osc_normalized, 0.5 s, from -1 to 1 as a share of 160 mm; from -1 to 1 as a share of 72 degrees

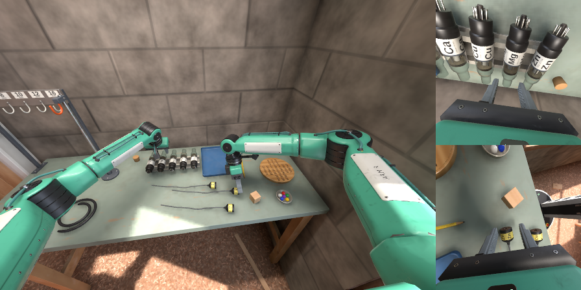R 556 -166 48, -36 -16 -92, -93 17 34, 48. L 823 213 75, 43 2 -90, 0 100 2, 44. Camera 143 -12 621, 78 -10 -61, -13 -99 0

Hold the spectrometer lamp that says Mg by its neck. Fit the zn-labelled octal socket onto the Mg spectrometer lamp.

[-0.004, 0.118, -0.096, -0.331, -0.058, 0.069, 0.13, 0.169, 0.006, -0.186, -0.002, -0.004, -0.007, 0.20]
